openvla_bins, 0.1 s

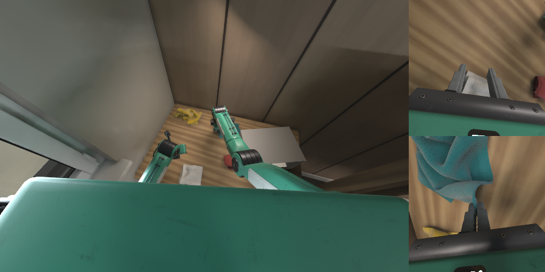R 86 -54 992, -1 41 91, 3 91 -41, 4. L -146 94 815, 7 17 98, 98 -19 -4, 40. Base. Head 3 58. Camera 1702, 0 -53 -85

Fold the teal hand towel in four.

125 124 118 135 125 129 13 128 128 128 128 128 128 93 128 128 128 128 128
